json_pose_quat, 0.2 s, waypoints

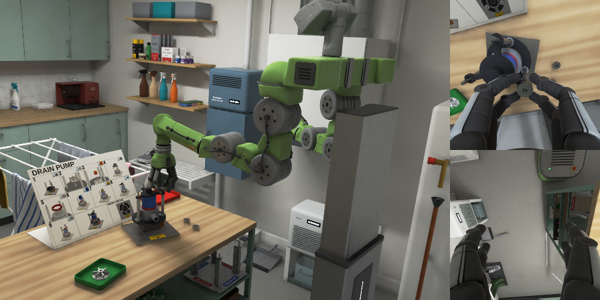R 465 -394 210, 0 0 -100, 0 100 0, 126, tips 18 -74 147, 18 74 147, -18 74 147, -18 -74 147. L 564 245 178, 0 0 -100, -16 -99 0, 13, tips 19 15 147, 18 -15 146, -18 -15 146, -18 15 147. Base. Camera -619 1205 759, 65 -72 -26, -73 -68 5
{"right": {"position": [0.465, -0.394, 0.210], "rotation": [0.001, 0.000, -1.000, -0.001], "gripper": 0.126, "thumb": [0.018, -0.074, 0.147], "index": [0.018, 0.074, 0.147], "middle": [-0.018, 0.074, 0.147], "ring": [-0.018, -0.074, 0.147]}, "left": {"position": [0.564, 0.245, 0.178], "rotation": [0.000, -0.997, 0.079, 0.000], "gripper": 0.013, "thumb": [0.019, 0.015, 0.147], "index": [0.018, -0.015, 0.146], "middle": [-0.018, -0.015, 0.146], "ring": [-0.018, 0.015, 0.147]}, "base": [0.000, 0.000, 0.000]}

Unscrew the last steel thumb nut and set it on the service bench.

{"left": {"position": [0.564, 0.246, 0.180], "rotation": [0.000, -0.997, 0.078, 0.000], "gripper": 0.014, "thumb": [0.019, 0.014, 0.147], "index": [0.018, -0.016, 0.146], "middle": [-0.018, -0.016, 0.147]}}
